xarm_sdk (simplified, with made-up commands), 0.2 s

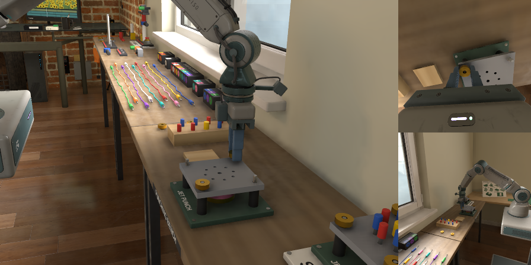R 618 -133 82, 0 0 -100, -12 -99 0, 25. Base. Camera 326 -883 428, 25 90 -35, 96 -26 2
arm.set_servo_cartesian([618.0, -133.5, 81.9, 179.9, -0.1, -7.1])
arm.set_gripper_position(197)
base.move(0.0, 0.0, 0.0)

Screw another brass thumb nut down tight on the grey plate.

arm.set_servo_cartesian([618.1, -133.4, 80.8, 180.0, 0.0, -33.6])
arm.set_gripper_position(0)
